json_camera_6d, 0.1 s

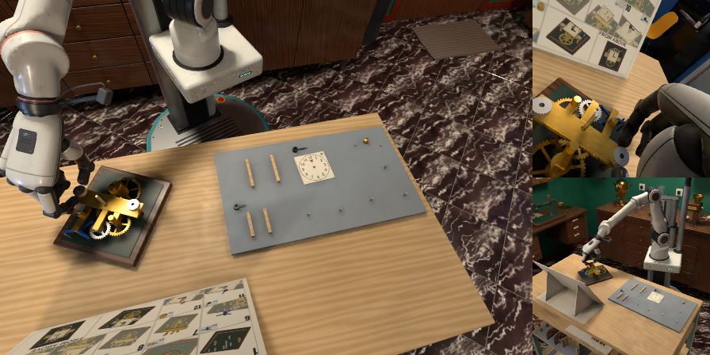R -411 35 641, -4 50 87, -24 84 -49, 15, tips 21 41 154, 28 89 157, 9 64 102, -14 59 90, -31 58 81. Base. Camera 661, 5 -49 -87
{"arm": {"position": [-0.411, 0.035, 0.641], "rotation": [0.970, 0.228, -0.087, -0.241, 0.837, -0.491], "gripper": 0.015, "thumb": [0.021, 0.041, 0.154], "index": [0.028, 0.089, 0.157], "middle": [0.009, 0.064, 0.102], "ring": [-0.014, 0.059, 0.090], "little": [-0.031, 0.058, 0.081]}, "base": [0.000, 0.000, 0.000]}

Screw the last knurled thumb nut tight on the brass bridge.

{"arm": {"position": [-0.411, 0.035, 0.641], "rotation": [0.970, 0.229, -0.086, -0.241, 0.837, -0.491], "gripper": 0.008, "thumb": [0.008, 0.046, 0.154], "index": [0.040, 0.084, 0.156], "middle": [0.009, 0.064, 0.101], "ring": [-0.014, 0.059, 0.091], "little": [-0.030, 0.058, 0.080]}, "base": [0.000, 0.000, 0.000]}
